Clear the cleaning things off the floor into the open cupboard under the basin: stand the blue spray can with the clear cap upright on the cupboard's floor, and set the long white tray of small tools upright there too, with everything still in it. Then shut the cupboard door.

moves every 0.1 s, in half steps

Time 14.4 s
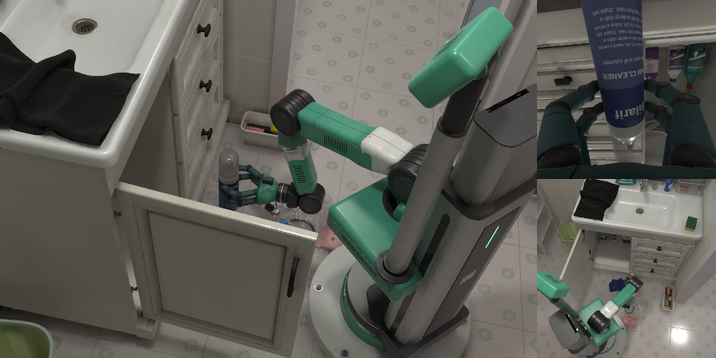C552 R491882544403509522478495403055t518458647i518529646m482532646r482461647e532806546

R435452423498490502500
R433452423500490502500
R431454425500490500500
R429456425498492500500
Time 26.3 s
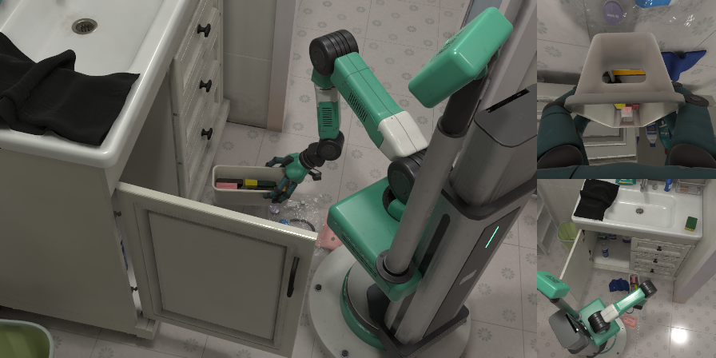C552 R523891550436577497505500400082t519450648i518548648m482548647r482450647e557769567

R462466399500492502500
R456468398500494502500
R447470405500496502500
R439474410
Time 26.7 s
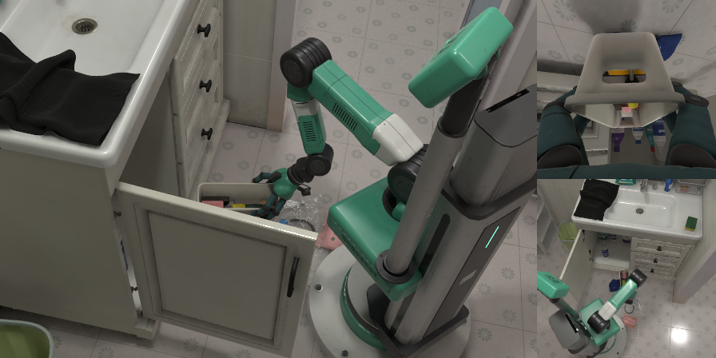C552 R513885529436577495509501400082t519450648i518548648m482548647r482450647e538765551

R428480416500500502500
R416486427500504502500
R405492438498508504500i500486500
R400494449498510504500
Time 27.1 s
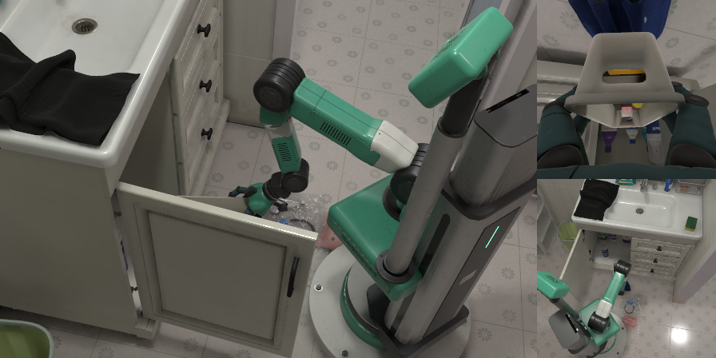C552 R494883514436576497505500400082t519450648i518548648m482548647r482450647e522761526

R394496461500510502500
R391498472500512502500
R387498482500512502500
R388496494500514502500
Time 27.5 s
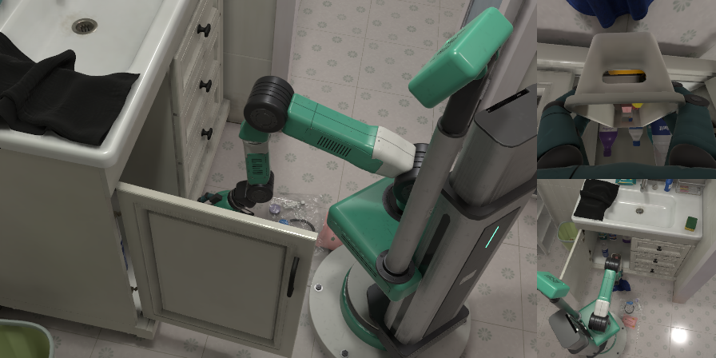C552 R471882509436577502496500400082t519450648i518548648m482548647r482450647e516759508

R389496504500514502500
R388496510500514502500
R391498517500512502500
R390500523502512502500
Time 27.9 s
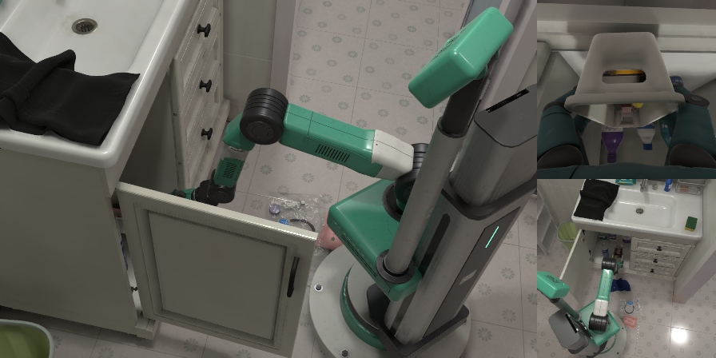C552 R446882512436577508486499401082t519450648i518548648m482548647r482450647e513763502

R404508522502512502500
R417514520500510502500
R444524515
R467530510502502502500
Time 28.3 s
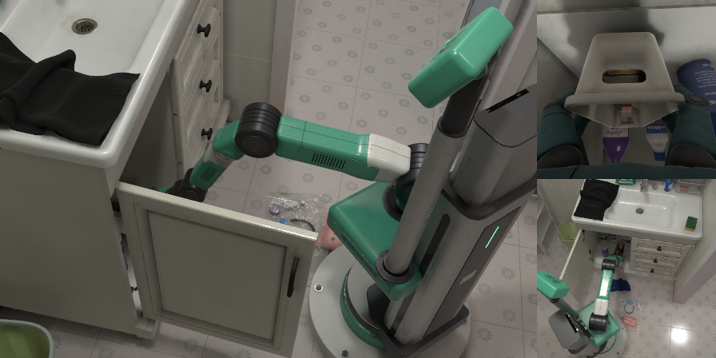C552 R431887515437577512481499402082t519450648i518548648m482548647r482450647e511773501

R485530506
R494522503
R500510502
Rm500468495
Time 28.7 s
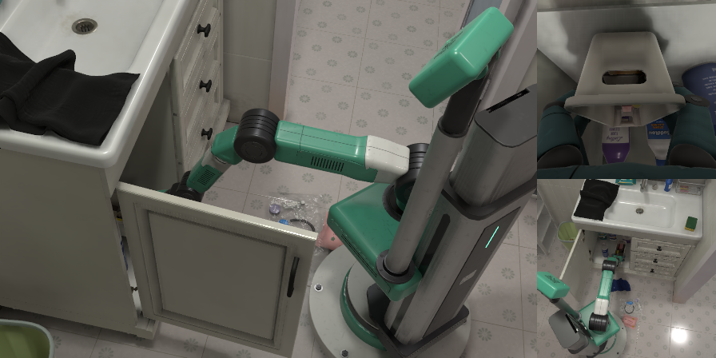C552 R430890516437577512480500402082t519450648i518548648m482548647r482450647e510779501

hold
hold
R500508500502502502500t500505500i500493500m500483499r500519499
R500506500t500499500i500499500m500499500r500500501
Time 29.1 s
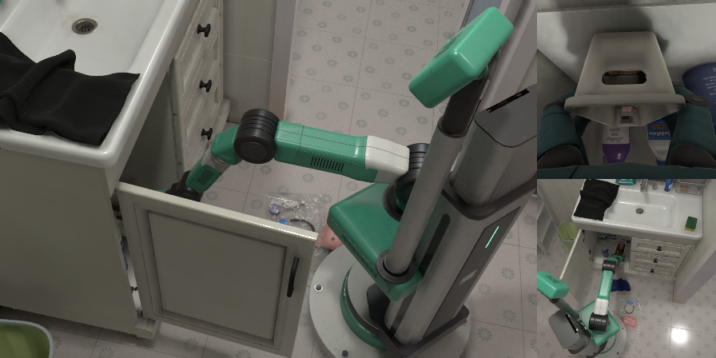C552 R429890516438578513480500402083t519449647i518549647m482549647r482450647e510779501

R502504500t500498500i500502500m500502500r500498500
R502500500t500496500i500504500m500504500r500496500
R504488499503500508500t500490500i500511500m500511500r500490499
R504472499502500514500t500485499i500517499m500516499r500485499
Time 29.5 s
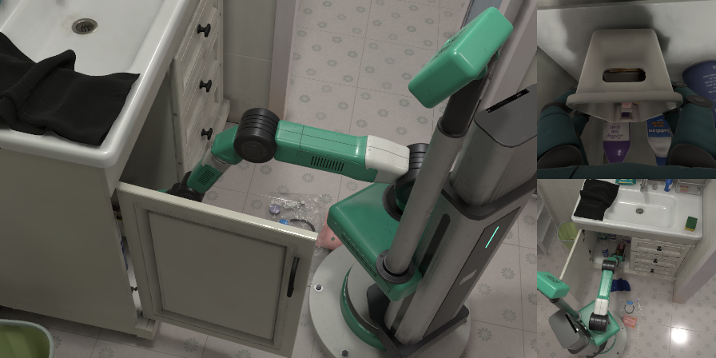C552 R430888516435575513480500402099t519442648i518556647m482556647r482442647e510778501

R506442499503500521500m500512499r500489499
R512420498505500525500t500495499i500507499r500495500
R527404491505498521500i500501500
R540404485503498510500t500502500i500499500
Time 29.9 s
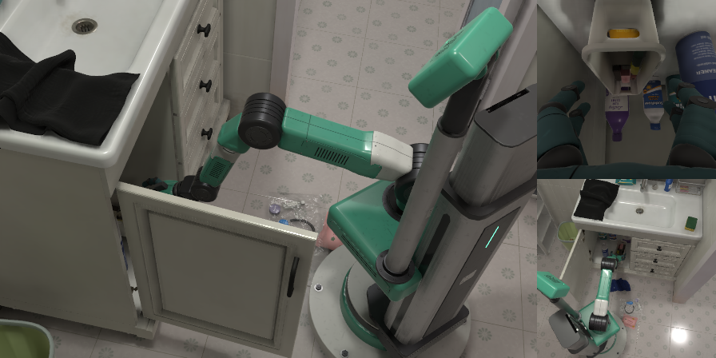C552 R432873515426565515480500402117t519434647i518567646m482565646r482434647e512765500

R547398480500496500500t500501500
R547402476497496490500
R546400471496494483500
R544400467497494479500
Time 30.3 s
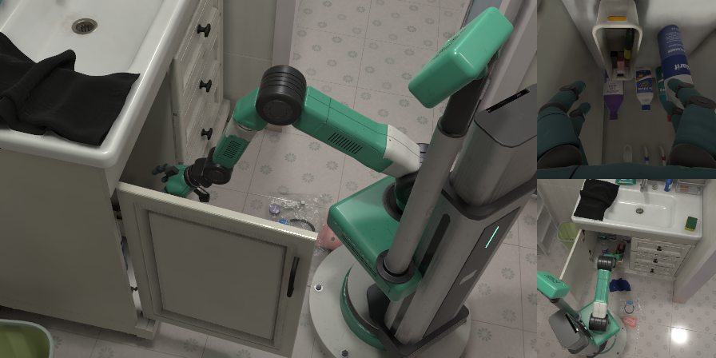C552 R444849509429570511484499401115t519435647i518566647m482565646r482434647e521741497

R540398467497492477500
R539398465499492478500
R535400464499492480500
R533400458499490480500
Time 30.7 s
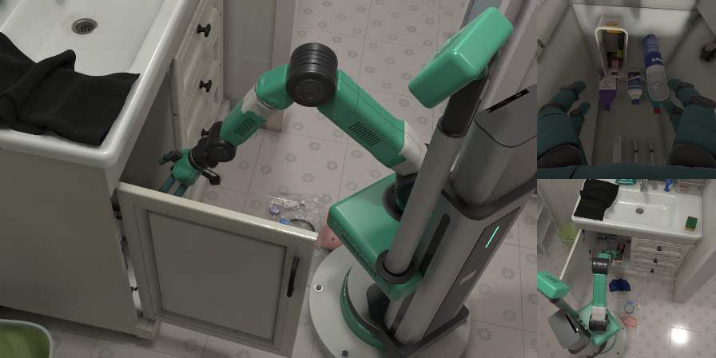C552 R452828501440580507490500401115t519435647i518566647m482565646r482434647e535721492

R531400458500488480500
R530400455500486482500
R531402449498484484500
R531404447498484484500
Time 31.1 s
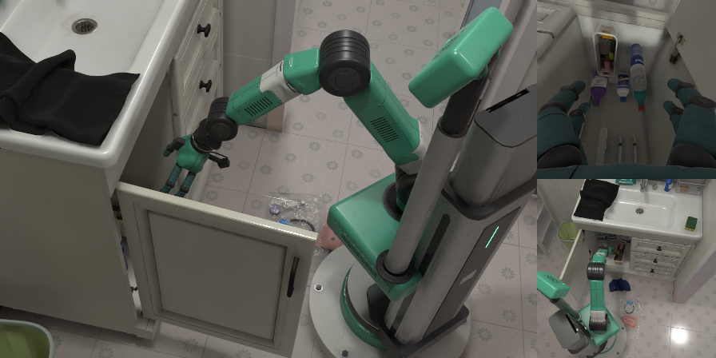C552 R459807491450587501500501400115t519435647i518566647m482565646r482434647e550708488

R533406448498482484500
R534406452500482484500
R536404452500482486500
R538406454500482486500
